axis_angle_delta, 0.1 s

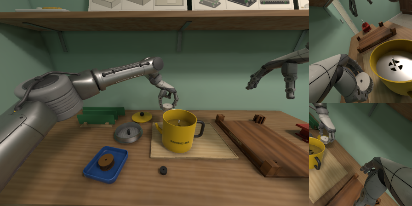R 409 -537 291, 0 0 -100, 100 0 0, 104, tips 9 -10 133, 25 112 135, 7 113 135, -11 113 131. L 629 -221 161, 1 0 -100, 0 100 0, 48, tips 13 -17 134, 25 -82 136, 7 -81 135, -11 -45 61. Base. Head -14 24. Camera 144 -26 410, 89 -22 -41, -24 -97 0

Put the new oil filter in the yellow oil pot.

right position: 0.0 0.0 0.0; rotation: 0.23 0.97 0.04 0.1
left position: -1.4 -0.2 5.2; rotation: 0.72 0.67 -0.19 0.2; gripper: 3.3; thumb: 0.0 -1.8 -0.3; index: -0.1 0.9 -0.1; middle: 0.0 0.8 -0.2; ring: 0.0 0.0 -0.1
base: 0.0 0.0 0.0
head: -0.1 0.1
